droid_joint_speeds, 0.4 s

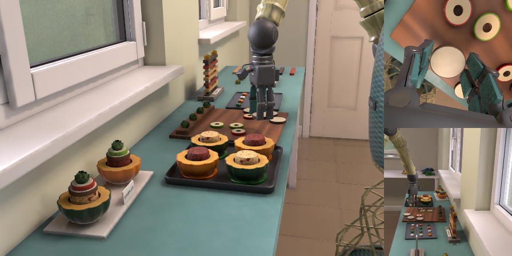R joints 153 9 33 130 -37 -37 41, 515 -26 76, 0 0 -100, 29 -96 0, 54. Torso joints 424. Camera 571 1181 431, 12 -94 -32, -99 -12 -4

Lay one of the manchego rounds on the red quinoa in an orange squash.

[-0.16, -0.20, 0.24, -0.44, 0.17, -0.25, 0.02, 0.53, 0.002]
